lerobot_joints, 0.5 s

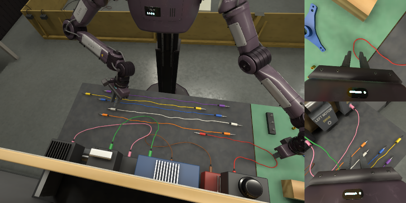R joints 11 50 -57 125 10 -94 93, 401 -214 988, 44 -37 -82, -64 -76 0, 24. L joints 33 31 30 38 -31 -75 14, 518 601 910, 8 3 -100, 42 -91 0, 24. Torso joints 895. Base. Camera 732 104 1731, -43 -15 -89, -18 98 -7
{"right_j1.pos": 11.2, "right_j2.pos": 50.0, "right_j3.pos": -57.4, "right_j4.pos": 124.8, "right_j5.pos": 9.5, "right_j6.pos": -93.5, "right_j7.pos": 93.0, "right_grip.pos": 22, "left_j1.pos": 33.0, "left_j2.pos": 31.3, "left_j3.pos": 29.5, "left_j4.pos": 37.9, "left_j5.pos": -31.4, "left_j6.pos": -74.6, "left_j7.pos": 14.5, "left_grip.pos": 22, "t1.pos": 894.8, "forward.pos": 0.0, "left.pos": 0.0, "turn_left.pos": 0.0}

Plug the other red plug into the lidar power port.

{"right_j1.pos": 11.2, "right_j2.pos": 50.0, "right_j3.pos": -57.3, "right_j4.pos": 124.8, "right_j5.pos": 9.5, "right_j6.pos": -93.5, "right_j7.pos": 93.0, "right_grip.pos": 22, "left_j1.pos": 37.3, "left_j2.pos": 37.9, "left_j3.pos": 17.5, "left_j4.pos": 28.8, "left_j5.pos": -47.1, "left_j6.pos": -65.5, "left_j7.pos": 32.7, "left_grip.pos": 22, "t1.pos": 894.6, "forward.pos": -0.2, "left.pos": 0.0, "turn_left.pos": 0.0}
